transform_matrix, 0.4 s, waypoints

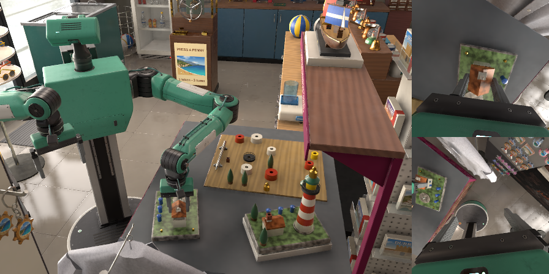R 564 -150 341, 0 1 -100, 19 -98 -1, 110. L 626 179 89, 0 0 -100, -35 -93 0, 51. Base. Camera 1501 -84 954, -78 33 -53, 41 91 -2
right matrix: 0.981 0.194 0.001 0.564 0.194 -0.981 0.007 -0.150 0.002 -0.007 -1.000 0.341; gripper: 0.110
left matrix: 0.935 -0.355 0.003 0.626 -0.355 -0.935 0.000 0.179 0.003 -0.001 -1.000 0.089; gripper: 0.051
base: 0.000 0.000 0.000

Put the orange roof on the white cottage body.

right matrix: 0.981 0.194 0.000 0.565 0.194 -0.981 0.006 -0.150 0.002 -0.006 -1.000 0.341
left matrix: 0.935 -0.354 0.003 0.626 -0.354 -0.935 0.000 0.181 0.003 -0.001 -1.000 0.089; gripper: 0.041
